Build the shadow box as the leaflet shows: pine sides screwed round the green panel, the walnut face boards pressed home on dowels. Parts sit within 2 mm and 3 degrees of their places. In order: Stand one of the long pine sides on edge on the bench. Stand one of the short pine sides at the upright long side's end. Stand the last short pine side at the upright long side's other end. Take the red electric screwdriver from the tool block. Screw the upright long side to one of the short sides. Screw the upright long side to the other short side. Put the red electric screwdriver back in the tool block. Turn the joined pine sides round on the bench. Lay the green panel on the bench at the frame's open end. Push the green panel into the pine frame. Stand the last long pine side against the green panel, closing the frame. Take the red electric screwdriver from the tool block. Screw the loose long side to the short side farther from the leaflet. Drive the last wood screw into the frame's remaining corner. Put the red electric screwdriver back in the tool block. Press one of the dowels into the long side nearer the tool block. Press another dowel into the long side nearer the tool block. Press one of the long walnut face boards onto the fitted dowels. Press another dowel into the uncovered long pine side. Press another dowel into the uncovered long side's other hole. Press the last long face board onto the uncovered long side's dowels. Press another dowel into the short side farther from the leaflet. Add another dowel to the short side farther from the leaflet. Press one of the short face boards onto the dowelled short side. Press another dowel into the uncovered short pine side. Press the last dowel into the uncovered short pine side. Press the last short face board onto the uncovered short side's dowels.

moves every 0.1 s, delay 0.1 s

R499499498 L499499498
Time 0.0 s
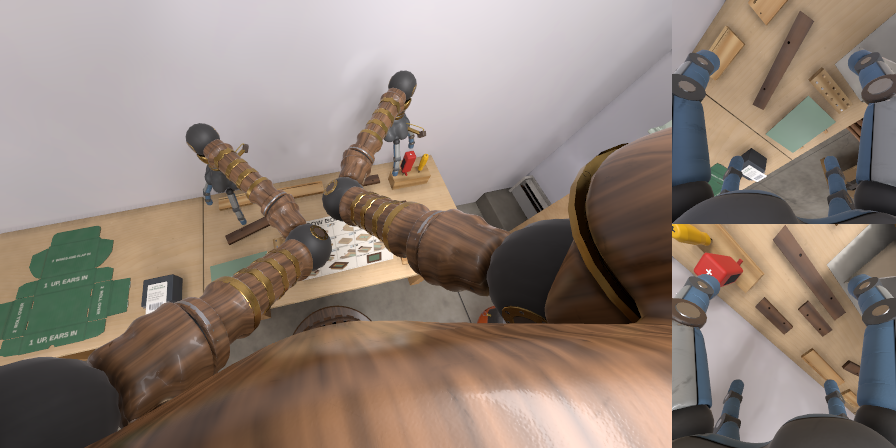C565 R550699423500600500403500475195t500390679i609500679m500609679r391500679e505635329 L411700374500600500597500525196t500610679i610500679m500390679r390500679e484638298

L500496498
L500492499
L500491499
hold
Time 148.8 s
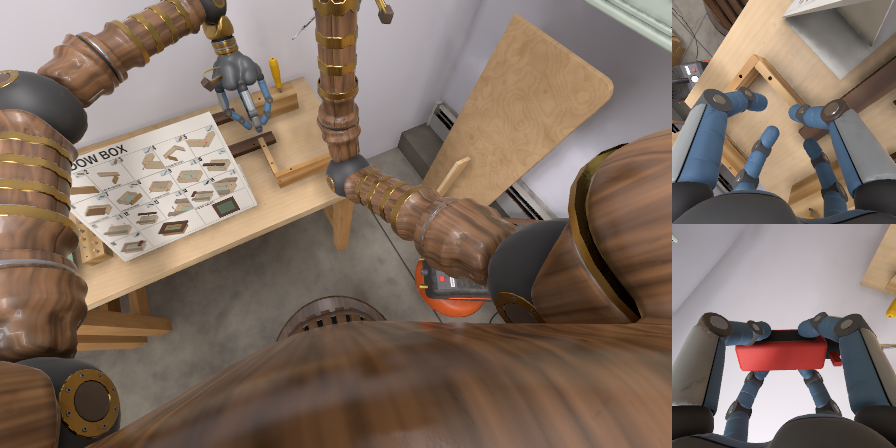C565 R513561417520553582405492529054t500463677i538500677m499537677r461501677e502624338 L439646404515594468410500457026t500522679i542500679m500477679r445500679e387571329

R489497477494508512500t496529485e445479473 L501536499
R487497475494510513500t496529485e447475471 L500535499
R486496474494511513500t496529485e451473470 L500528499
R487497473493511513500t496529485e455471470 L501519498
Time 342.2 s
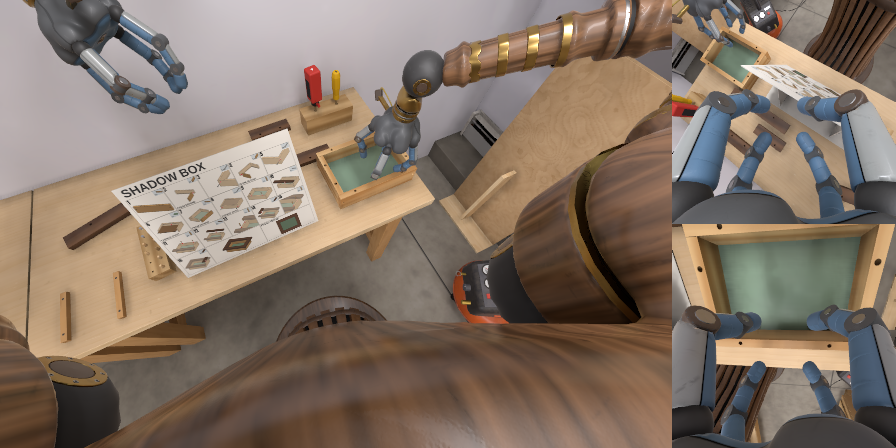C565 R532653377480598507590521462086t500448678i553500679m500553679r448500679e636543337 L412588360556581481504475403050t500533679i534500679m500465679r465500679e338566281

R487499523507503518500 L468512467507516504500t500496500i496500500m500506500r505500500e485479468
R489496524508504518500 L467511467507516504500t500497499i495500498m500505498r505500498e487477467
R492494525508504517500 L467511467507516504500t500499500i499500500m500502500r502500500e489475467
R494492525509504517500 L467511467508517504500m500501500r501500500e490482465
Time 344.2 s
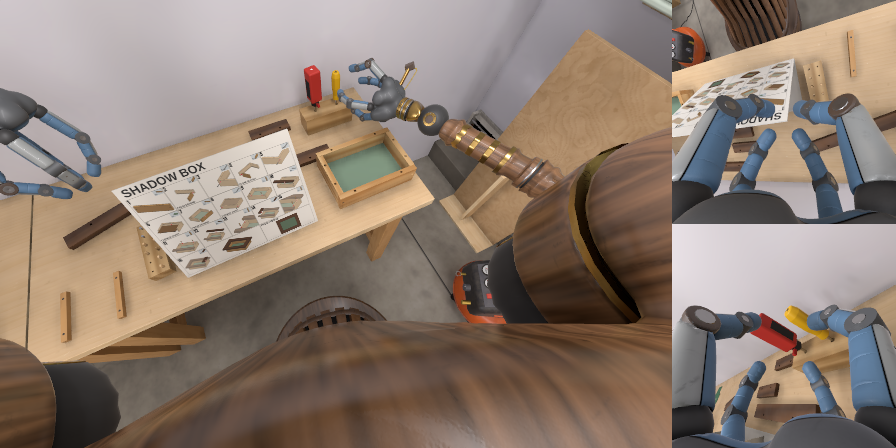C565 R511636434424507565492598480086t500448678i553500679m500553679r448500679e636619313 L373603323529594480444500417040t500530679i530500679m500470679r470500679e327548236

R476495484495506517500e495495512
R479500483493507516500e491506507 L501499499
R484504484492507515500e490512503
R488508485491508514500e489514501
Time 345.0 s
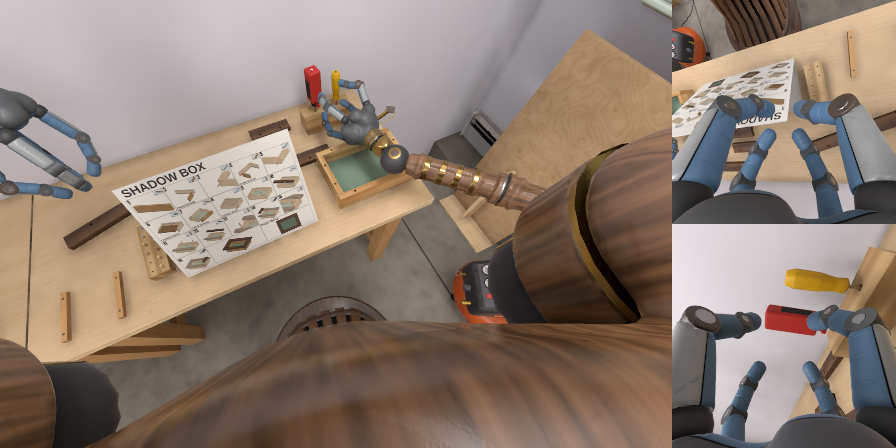C565 R498642423442497581446576464086t500448678i553500679m500553679r448500679e628627315 L373603323529594480444500417040t500530679i530500679m500470679r470500679e327548236

R486509510493506506500
R487503515
R493500510
R498499502500500500500
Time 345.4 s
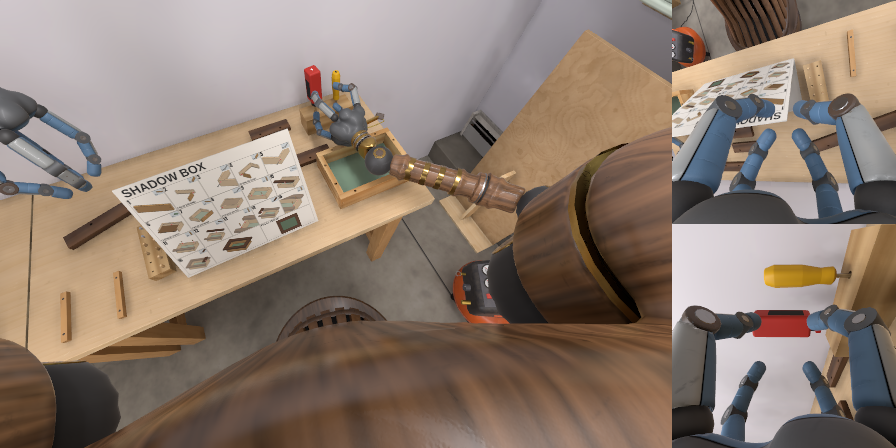C565 R493645428447499585440570463086t500448678i553500679m500553679r448500679e622630319 L373603323529594480444500417040t500530679i530500679m500470679r470500679e327548236

hold
hold
hold
hold
R502500500
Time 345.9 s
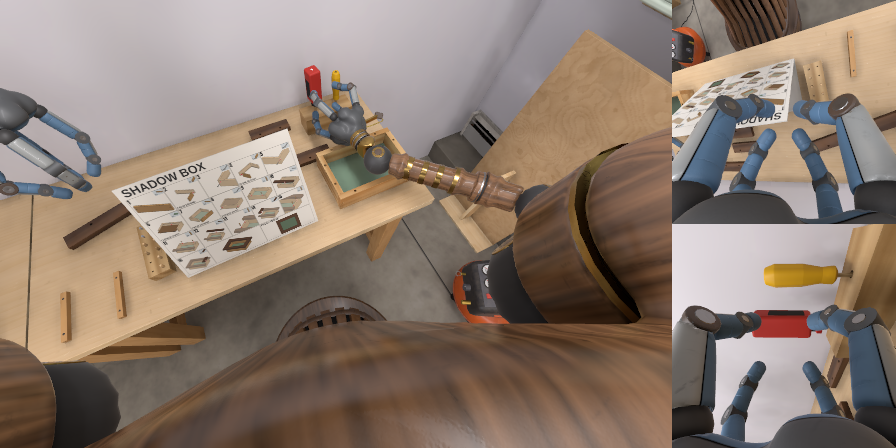C565 R493645428447499585440570462086t500448678i553500679m500553679r448500679e622630320 L373603323529594480444500417040t500530679i530500679m500470679r470500679e327548236

hold
hold
hold
R496499507
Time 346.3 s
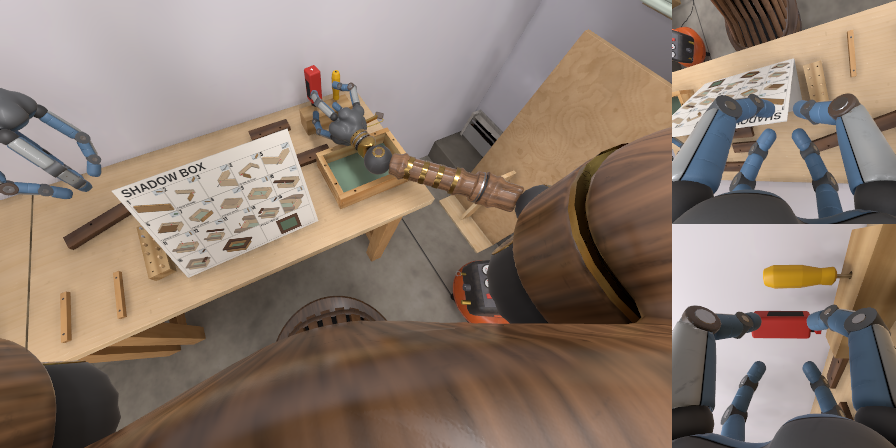C565 R493645428447499584440570462086t500448678i553500679m500553679r448500679e622630320 L373603323529594480444500417040t500530679i530500679m500470679r470500679e327548236

R491499515
R488499520
R486499522
R487499521
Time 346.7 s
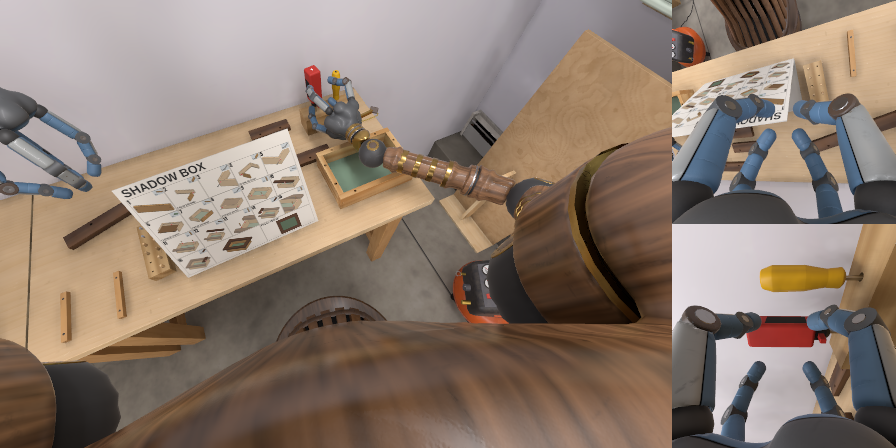C565 R487645437446499584440570462086t500448678i553500679m500553679r448500679e615630327 L373603323529594480444500417040t500530679i530500679m500470679r470500679e327548236

R489499518
R492498513
R494498509
R498499505
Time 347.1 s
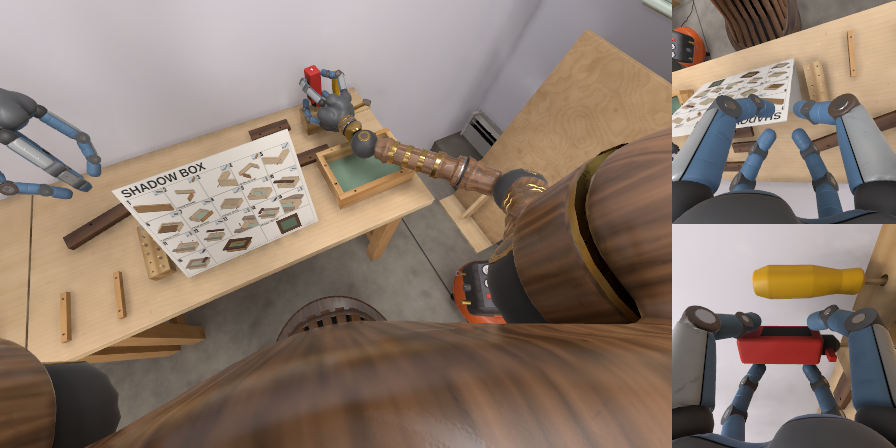C565 R484645443446499584440570462086t500448678i553500679m500553679r448500679e611629331 L373603323529594480444500417040t500530679i530500679m500470679r470500679e327548236

hold
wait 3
Rt500502500i497500500m500498500r502500500
Rt500504500i495500500m500496500r505500500
R501499499m500496500
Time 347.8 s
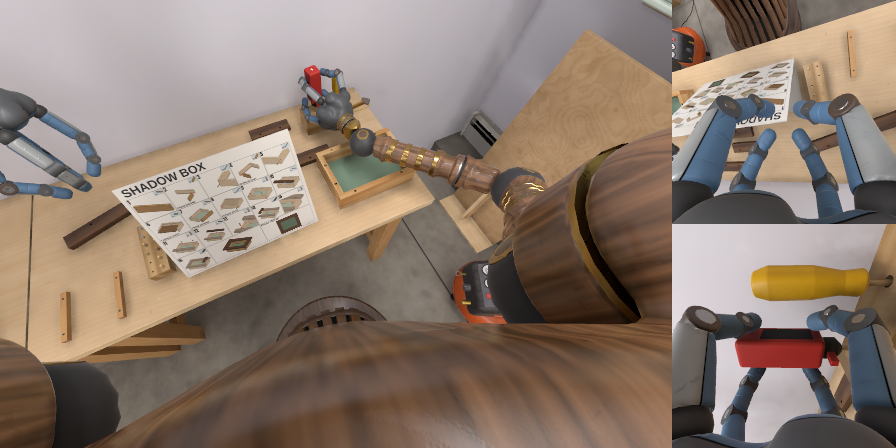C565 R483645444447499584440570462084t500449678i551500679m500552679r449500679e610629332 L373603323529594480444500417040t500530679i530500679m500470679r470500679e327548236

Rt500504500i495500500m500496500r505500500
Rt500504500i495500500m500496500r505500500
Rt500504500i495500500m500496500r505500500
Rt500504500i495500500m500496500r505500500
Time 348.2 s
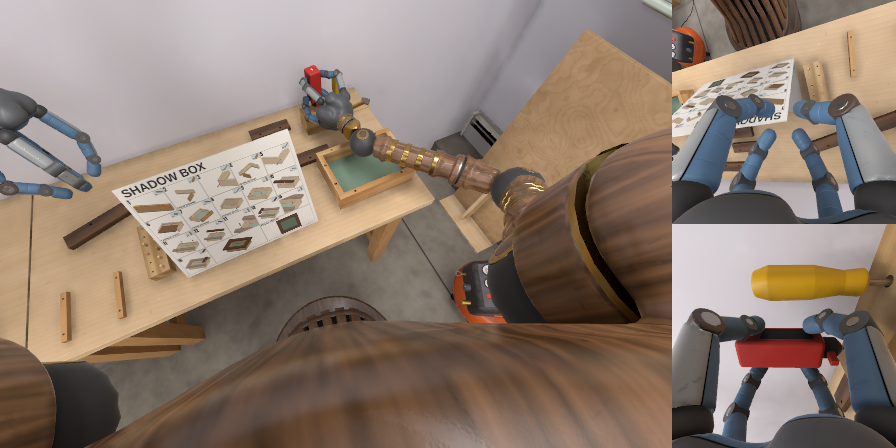C565 R483645444447499584440570462072t500455678i544500679m500547679r456500679e610629332 L373603323529594480444500417040t500530679i530500679m500470679r470500679e327548236

Rt500504500i495500500m500496500r505500500
Rt500504500i495500500m500496500r505500500
Rt500504500i501500500m500496500r499500500
Rt500499500m500496500
Rt500506498i488500496m500491497r512500496
Rt500520491i469500486m500472487r531500486
Rt500532483i455500474m500457475r545500474
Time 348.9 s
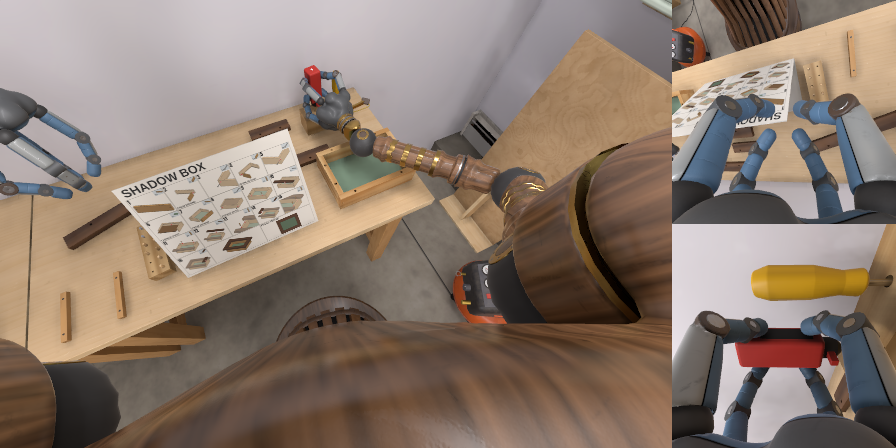C565 R483645444446499584440570462063t500459679i542500679m500541679r459500679e610629332 L373603323529594480444500417040t500530679i530500679m500470679r470500679e327548236

Rt500533482i453501471m500454472r547499471
Rm501455473r546497472
Ri457503473
Rr546496472
Rm502456473r546495472
hold
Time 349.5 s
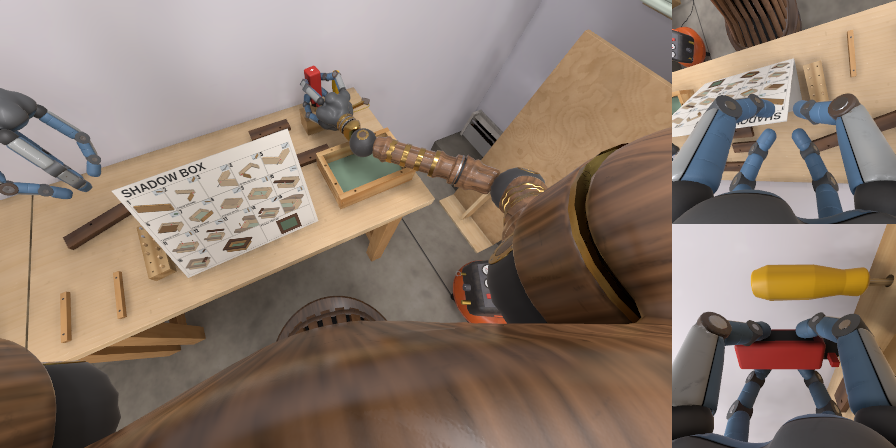C565 R483645444447499584440570463056t500463677i536498677m499539677r462503677e610630332 L373603323529594480444500417040t500530679i530500679m500470679r470500679e327548236

hold
Ri457504473
R502499499
Ri457505473r546494471
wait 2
R501495499i457505473m503455472r546493471 L488501496502498501500t500506500i506500500m500494500r494500500
R501490499 L473503492504495503500t500511500i512500500m500488500r488500500
R501482498 L461506488506492504500t500515500i516500500m500484500r484500500e500505470
